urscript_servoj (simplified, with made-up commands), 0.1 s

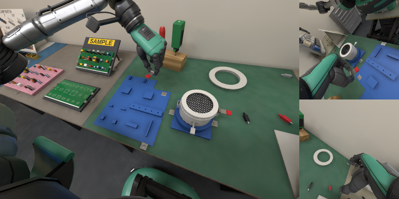R joints 133 65 -83 104 86 -90 38, 538 -276 1101, 0 0 -100, 100 0 0, 82, tips 15 -1 125, 21 95 126, 4 95 125, -12 95 122, -27 92 108. L joints 112 60 -86 104 127 -79 -67, 470 157 938, 8 -2 -100, 32 95 1, 4, tips 15 -33 124, 16 -59 126, 7 -45 64, -10 -42 57, -22 -41 51. Torso joints 151. Base. Head 22 40. Camera 184 32 1181, 53 29 -79, 36 -93 -9
right: servoj([2.3187, 1.1316, -1.4536, 1.8091, 1.5064, -1.5657, 0.6718])
right: rq_move(38)
right: set_thumb([0.015, -0.001, 0.125])
right: set_index([0.021, 0.095, 0.126])
right: set_middle([0.004, 0.095, 0.125])
right: set_ring([-0.012, 0.095, 0.122])
right: set_little([-0.027, 0.092, 0.108])
left: servoj([1.9495, 1.0534, -1.5066, 1.8184, 2.2191, -1.3751, -1.1634])
left: rq_move(245)
left: set_thumb([0.015, -0.033, 0.124])
left: set_index([0.016, -0.059, 0.126])
left: set_middle([0.007, -0.045, 0.064])
left: set_ring([-0.010, -0.042, 0.057])
left: set_little([-0.022, -0.041, 0.051])
set_torso([0.151])
set_base([0.000, 0.000, 0.0000])
set_head([0.3859, 0.6902])

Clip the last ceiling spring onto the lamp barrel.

right: set_middle([0.004, 0.095, 0.126])
right: set_little([-0.028, 0.096, 0.106])
left: servoj([1.9333, 0.9736, -1.4883, 1.7823, 2.2458, -1.4543, -1.2680])
left: rq_move(255)
left: set_thumb([0.016, -0.043, 0.122])
left: set_index([0.017, -0.050, 0.123])
left: set_middle([0.007, -0.044, 0.064])
left: set_ring([-0.011, -0.042, 0.057])
left: set_little([-0.021, -0.041, 0.051])
